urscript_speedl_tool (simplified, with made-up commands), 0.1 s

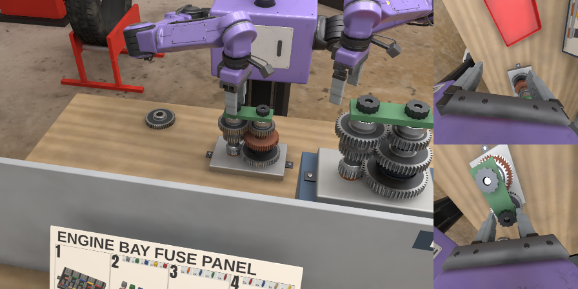R 41 669 920, 0 100 -1, -43 -1 -90, 45. L 315 616 907, 0 100 0, -60 0 -80, 94. Base. Camera 1662, -1 66 75, 100 1 0

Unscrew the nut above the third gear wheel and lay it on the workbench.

right: speedl(in_tool([-0.004, -0.002, 0.000, 0.01, -0.01, 2.00]), a=5)
right: rq_move(134)
left: speedl(in_tool([0.000, 0.000, 0.000, 0.00, 0.00, 0.00]), a=5)
left: rq_move(0)
set_base([0.000, 0.000, 0.00])
